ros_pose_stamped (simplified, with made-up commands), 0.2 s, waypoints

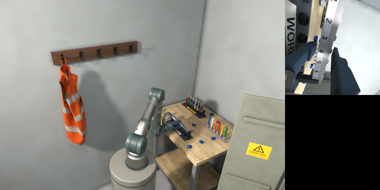R 528 317 91, 98 17 8, -8 -1 100, 46. Base. Camera -233 -1030 1218, 25 84 -49, 96 -29 0
pose: {position: {x: 0.5281, y: 0.3171, z: 0.0914}, orientation: {x: 0.434, y: 0.519, z: 0.564, w: 0.473}}
gripper: {position: 0.0459}
base: {forward: 0.0000, left: 0.0000, turn_left: 0.000}

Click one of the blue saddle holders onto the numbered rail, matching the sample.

pose: {position: {x: 0.5113, y: 0.3154, z: 0.0985}, orientation: {x: 0.425, y: 0.553, z: 0.536, w: 0.476}}
base: {forward: -0.0001, left: 0.0000, turn_left: 0.000}
